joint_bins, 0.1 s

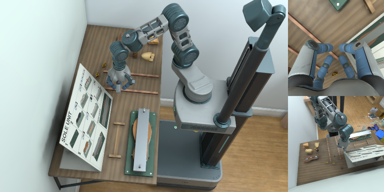R joints 56 -85 15 105 0 60 27, 473 42 107, -1 0 -100, 100 3 -1, 29, tips 0 -24 157, 24 0 157, 0 24 157, -24 0 157. Torso joints 573. Base. Camera 364 986 1357, -1 -58 -81, -100 -7 7

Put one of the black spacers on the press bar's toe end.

130 133 130 126 128 127 121 47 128 128 128 128 128 128 128 128 128 128 128 128 128 128 128 128
